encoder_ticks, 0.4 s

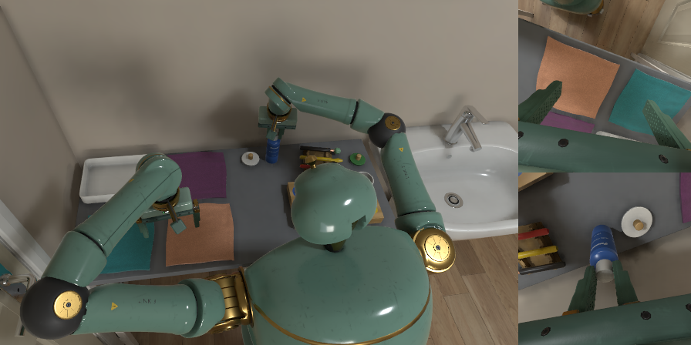R joints 127 9 -96 71 -121 110 -138, 647 -41 128, 22 -7 -97, 29 96 0, 23. L joints 31 128 13 134 164 -98 70, 360 313 181, 0 0 -100, 0 100 0, 110. Torso joints 139. Base. Camera -128 279 996, 58 -21 -79, -27 -96 6
3497,2154,955,2850,675,3299,475,23,2402,3502,2193,3570,3912,937,2850,110,139,0,0,2048

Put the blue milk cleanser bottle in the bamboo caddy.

3511,2151,954,2842,683,3309,464,20,2404,3502,2192,3570,3912,936,2850,110,139,0,0,2048
